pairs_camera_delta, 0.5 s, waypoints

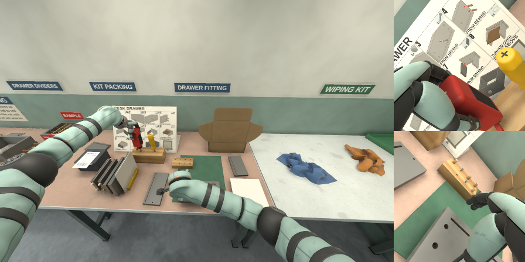R -58 259 606, 1 81 58, 6 -58 81, 81, tips 13 -26 94, 17 105 94, 3 106 95. L -336 24 724, 2 82 58, -12 57 -81, 39, tips 11 -11 105, 17 -63 106, 3 -63 105. Base. Camera 631, 0 -81 -59

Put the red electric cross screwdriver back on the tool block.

R: position x=+0 y=+0 z=+0 thumb thumb_x=-1 thumb_y=-1 thumb_z=-1 index index_x=+0 index_y=+0 index_z=-1 middle middle_x=+0 middle_y=+0 middle_z=+0 | L: position x=+0 y=-1 z=-2 grip=+21 thumb thumb_x=+1 thumb_y=+10 thumb_z=-1 index index_x=+0 index_y=-14 index_z=-1 middle middle_x=+0 middle_y=-14 middle_z=+0 | base forward=+0 left=+0 turn_left=+0.0
